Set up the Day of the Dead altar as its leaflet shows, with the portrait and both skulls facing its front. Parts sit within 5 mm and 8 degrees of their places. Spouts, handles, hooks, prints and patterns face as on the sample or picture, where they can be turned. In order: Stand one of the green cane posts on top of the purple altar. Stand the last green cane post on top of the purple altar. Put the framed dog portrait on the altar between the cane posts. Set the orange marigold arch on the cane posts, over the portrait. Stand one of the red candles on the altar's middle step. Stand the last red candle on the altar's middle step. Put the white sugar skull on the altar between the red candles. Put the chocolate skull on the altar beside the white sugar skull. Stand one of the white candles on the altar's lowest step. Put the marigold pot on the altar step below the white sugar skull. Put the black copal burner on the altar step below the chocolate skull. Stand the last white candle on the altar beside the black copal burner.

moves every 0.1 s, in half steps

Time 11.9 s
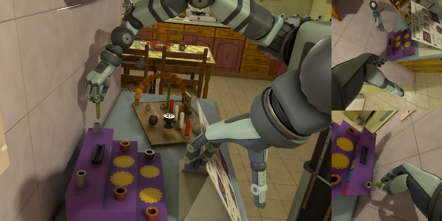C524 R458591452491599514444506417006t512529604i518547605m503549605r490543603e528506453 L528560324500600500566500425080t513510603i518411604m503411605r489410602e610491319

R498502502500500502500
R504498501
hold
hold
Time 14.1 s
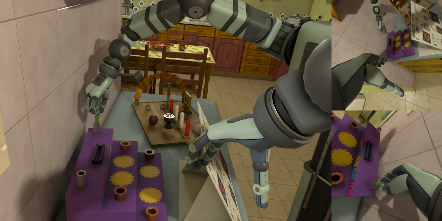C524 R458601452494599515444509417007t514527605i517545605m503546604r490543603e525513454 L528560324500600500566500425080t513510603i518411604m503411605r489410602e610491319

R498528502500500500500t499508498
R498528500
R498532500t498507498
R498538500
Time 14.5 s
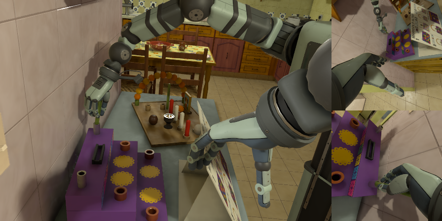C524 R458603452493599515444509417006t515527605i517545604m503546604r490543603e524515454 L529559324499600500566501425080t513510603i518411604m503411605r489410602e610491319

R496542499498500498500m500501500
R495542503
hold
Rt497507498m500499500
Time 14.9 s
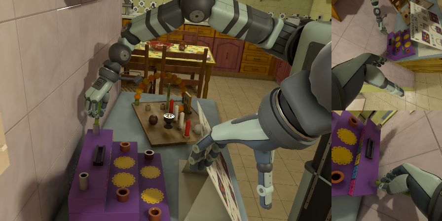C524 R458603451493599515445509417006t516528605i518546605m503547604r490543603e524516454 L530560323499600500566501425080t513510603i518411604m503411605r489410602e610491319

Rt497508498i500499499
Ri500498499
hold
hold
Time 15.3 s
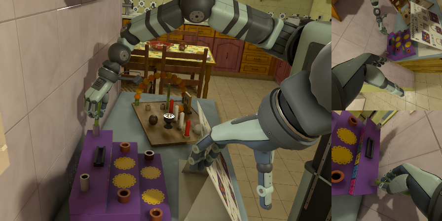C524 R458603451493599515445509417005t517529605i518547605m503547605r490543603e524516454 L529560323499600500566501425080t513510603i518411604m503411605r489410602e610491319

hold
R498540514498502498500
R496538511501502496500t496506498i499498500
R496538510503502494500t496505498
R496536510
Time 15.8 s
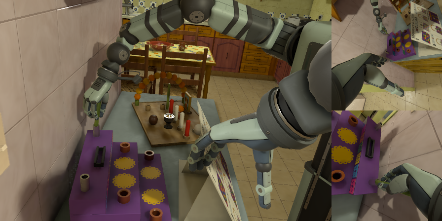C524 R458603451495598517445512417005t517530604i518548606m503547605r490543603e524516454 L529560323499600500566501425080t513510603i518411604m503411605r489410602e610491320

R497534508503502494500t496504499i500497499
R497534508
R497532508503500494500
R497530506505500495500
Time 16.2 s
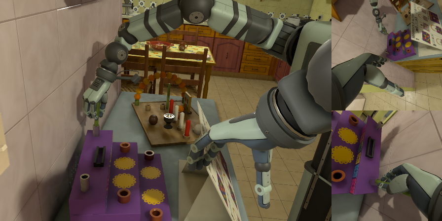C524 R458603451497598519445515418006t517530605i518548605m503547605r490543603e524517454 L529560324499600500566501425080t513510603i518411604m503411605r489410602e610491320

R497528506505502495500t496504499
R499526506505502495500
R499524504505502495500t496503499i500498499
R499522504505500495500m501500500
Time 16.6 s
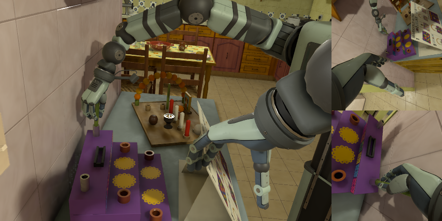C524 R457603450500597523445519419006t517529605i518548605m503547605r490543603e524517453 L529560323500600500566500425080t513510603i518411604m503411605r489410602e610491319

R499520504505500495500
R499516504505502495500
R499512504503502494500t496505499
R502510502503500494500t497506498i499497499
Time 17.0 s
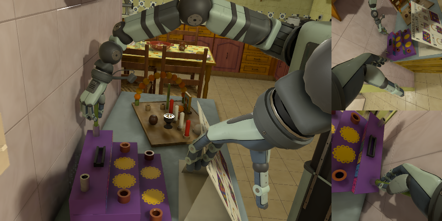C524 R457604450504596526446524419006t517529605i518548605m504548605r490543603e524518452 L528560323500600500566500425080t513510603i518411604m503411605r489410602e610491319

R502506502505500497500m499499500
R500502500505500497500t497505498
R500498500505500497500m500498499
R502492502
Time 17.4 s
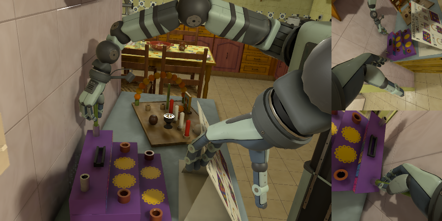C524 R457603449507595529447528420006t516529604i517548605m503548605r490543603e524518452 L528560324500600500566500425080t513510603i518411604m503411605r489410602e610491319

R502492502
R502494500500500500500t498506498i500496499
Rm500497499
Rt498507498
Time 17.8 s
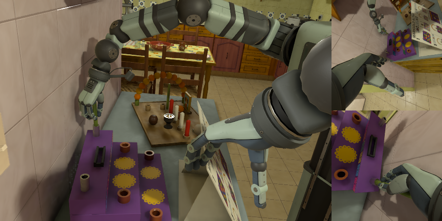C524 R457603449507595530447529420005t516530604i518546605m503549605r490543603e524517452 L528560324500600500566500425080t513510603i518411604m503411605r489410602e611491319

Ri500498499m500496498
R504498501502500500500t498506498
R504498499504500503500t499505499
R504500499506500503500
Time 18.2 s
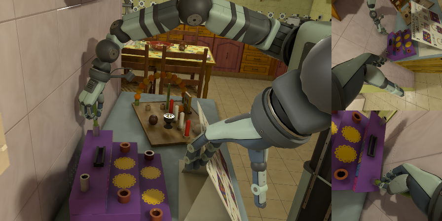C524 R457603449506595531447530421004t515530604i518546604m503549605r490543603e524517451 L528560324500600500566500425080t513510603i518411604m503411605r489410602e611491319

R504498499506500503500
R506498499506500503500
R506500499506500503500t499504498i499500500m500497499
R505500497506500503500t499503499
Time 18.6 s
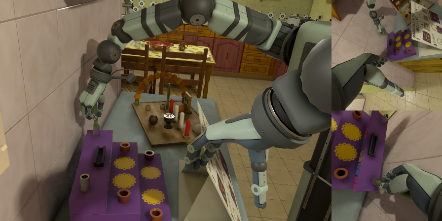C524 R457603449504593535446532422004t516530604i517546604m503549605r490543603e526516447 L528560324500600500566500425080t513510603i518411604m503411605r489410602e611491319

R505500497504500503500i500501501
Ri500499500m501496498
Rt499502500m501497499
Ri500499500m500498499
Rm500498499
hold
Rt498501499i500501500
R504500503t498500500m500499500
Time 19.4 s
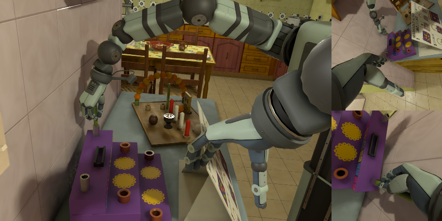C524 R457603448503593536446532422004t516531604i517546605m503548605r490543603e526516445 L528560324500600500566500425080t513510603i518411604m503411605r489410602e611491319

hold
Rt498500500i500501500
hold
hold
R502500502502500500500
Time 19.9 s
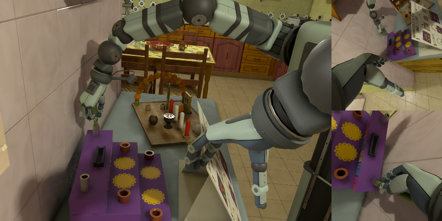C524 R458603448503593536446532422005t515530605i517547605m503549605r490543603e526516445 L528560324500600500566500425080t513510603i518411604m503411605r489410602e611491319

R504500501504500501500
R504500499506500503500
R504500499
R504498499504500501500
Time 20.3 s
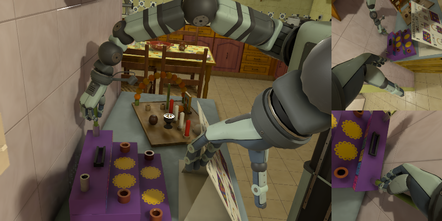C524 R458603448502592539445534424005t514530605i517547605m503549605r490543603e527516443 L528560324500600500566500425080t513510603i518411604m503411605r489410602e610491319

R504498499504500501500
Ri500499500m500498499r500499500
hold
Rt499501499
hold
Rt499501500
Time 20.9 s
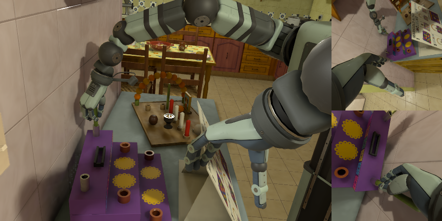C524 R458603448502591541445535424004t514530604i517546605m503548605r490542603e528516442 L528560324500600500566500425080t513510603i518411604m503411605r489410602e611491319

R502500500502500502500t499502500
R502500500506500503500t499504499i500499499
R504498501506500501500i500499500
R504500501506500501500t499503499
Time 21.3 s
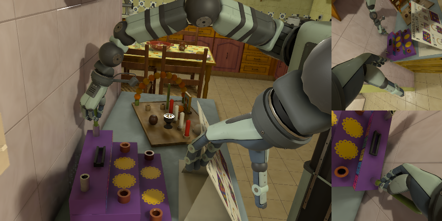C524 R458603448501590544445537425001t513532604i517545605m503548605r490542603e528516440 L528560324500600500566500425080t513510603i518411604m503411605r489410602e611491319

R502500500506500503500t499501500
R502500500506500503500
R502500500506500501500t499500500i500501500r500499500
R502500500506500501500t499500500
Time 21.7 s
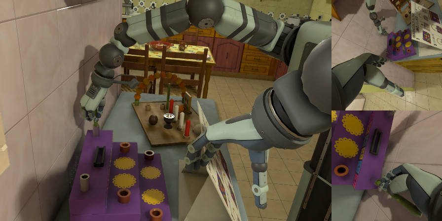C524 R458603447500588548444540427002t513532604i517545605m503548605r490542603e529516437 L528560324500600500566500425080t513510603i518411604m503411605r489410602e610491319

Rt499499500
hold
Ri500502500m500501500r500507500
hold
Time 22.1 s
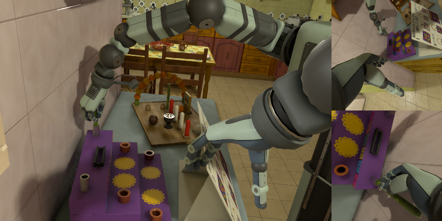C524 R458603447499587549444540427003t513531604i517547605m503548605r490544602e530516437 L528560324500600500566500425080t513510603i518411604m503411605r489410602e610491319

hold
R504498503502500500500t500502500i500499500m500499500
R504500501504500501500t499499501i500500501m500500501
R502500498506500501500
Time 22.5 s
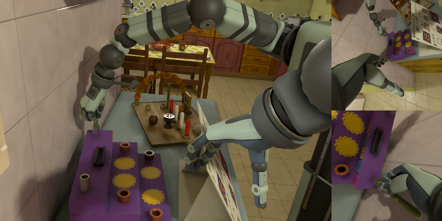C524 R458603447499586551444542428004t513531605i517547605m503548605r490548603e530516436 L528560324500600500566500425080t513510603i518411604m503411605r489410602e610491319

R502500498506500501500
R502500498506500501500t499499500
R504500501506500501500
hold
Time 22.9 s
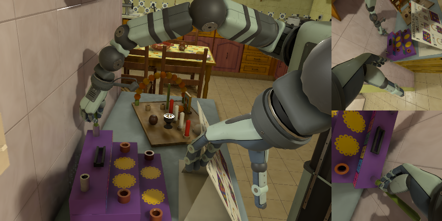C524 R458603447499584555444544430005t512530605i517548606m503548606r490548603e531517434 L528560324500600500566500425080t513510603i518411604m503411605r489410602e610491319

hold
R502498500
Rt500501500
hold
R504500501t500497500i500504500m500503500r500504500
Rt500493500i500507500m500507500r500507500
R504500501t500490500i500510500m500510500r500507499
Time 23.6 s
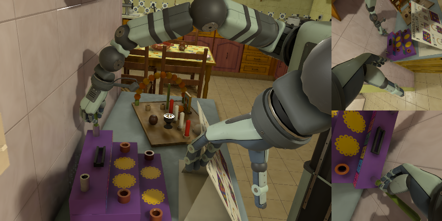C524 R458603447499584555444544430010t512528605i517551606m503551606r490551602e531517433 L528560324500600500566500425080t513510603i518411604m503411605r489410602e611491319

R504500499t500489500i500511500m500511500r500508500
R504490501498500500500t500490500i500510500m500510500r500509500
R501476504494498499500r500508500
R499470506486496498500
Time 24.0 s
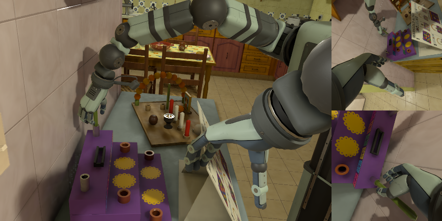C524 R458601446499585553445543429033t512517605i517562606m503563606r490562602e531516434 L528560324500600500566500425080t513510603i518411604m503411605r489410602e611491319

R499470508480496497500
R499472508478496496500r500501500
R501478508479496494500
R498482510479496494500
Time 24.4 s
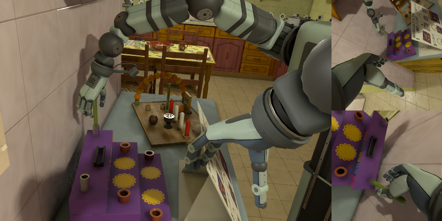C524 R458596447500592539448533421036t512515605i517564606m503564606r489564602e529511443 L528560324500600500566500425080t513510603i518411604m503411605r489410602e611491319

R496482510478496496500
R496482512478496496500
R498484512478496496500
R498486512478496496500
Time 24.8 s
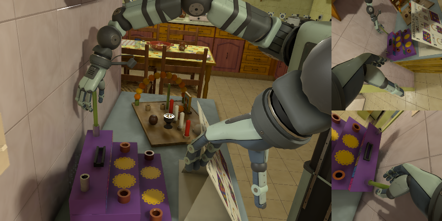C524 R456592449502597523451521415036t512515605i517564606m503564606r489564602e525511455 L528560324500600500566500425080t513510603i518411604m503411605r489410602e610491319

R496486512479496494500
R498488512483496495500
R498488510486496498500
R501492504
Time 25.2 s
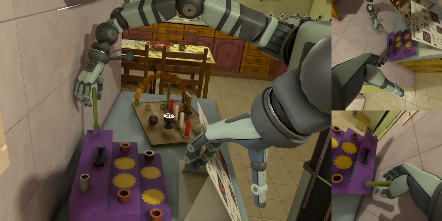C524 R455590451505599510455511412036t512515605i517564606m503564606r489564602e523515466 L528560324500600500566500425080t513510603i518411604m503411605r489410602e610491319

R504496501498500500500
hold
hold
hold
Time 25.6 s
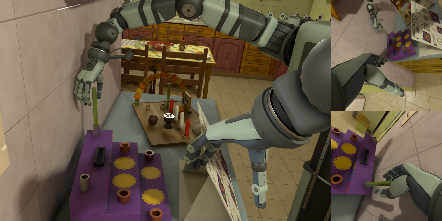C524 R455589451505599509455510411036t512515605i517564606m503564606r489564602e523515467 L528560324500600500566500425080t513510603i518411604m503411605r489410602e610491319

hold
R506506501496500497500t500504500i500496500m500496500r500497500
R508514501491500494500t500508500i500492500m500493500r500494500
R508526499489500494500t500511500i500489500m500490500r500491500
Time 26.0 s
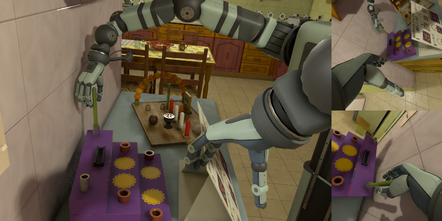C524 R456592451508600505455508411027t512520605i517559606m503559606r489560602e522517470 L528560324500600500566500425080t513510603i518411604m503411605r489410602e610491319

R508536499490500496500t500512500i500489500m500489500r500489500
R506536499t500505499m500494499r500490500
R505526497t500505499i500495499m501494499r500495500
R505512497t501503499i500497499m501498499r500495500
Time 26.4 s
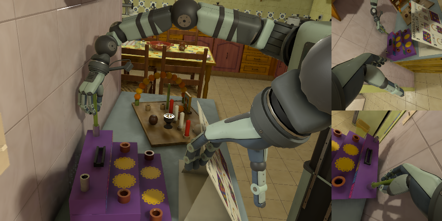C524 R456599450509600502455506411010t512527604i517549606m503550605r489550602e521523472 L528560324500600500566500425080t513510603i518411604m503411605r489410602e610491319

Rt501508498i500495498m500498499r500495500
Rt501509497
R504500501t501509497
Ri500496499m500499500
Rt501510498i500495499r500499500
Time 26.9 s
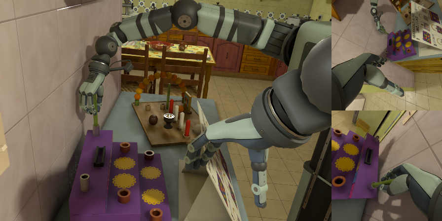C524 R457599451509600502455506411007t512529604i518548605m503549604r489545602e521523472 L528560324500600500566500425080t513510603i518411604m503411605r489410602e610491319

Rt501511497i500495498
Rm500499500
Rt501511496i499494498m500498499r500499500
R505500497502500502500
R505500495504500503500
R507500495505500505500m500499500
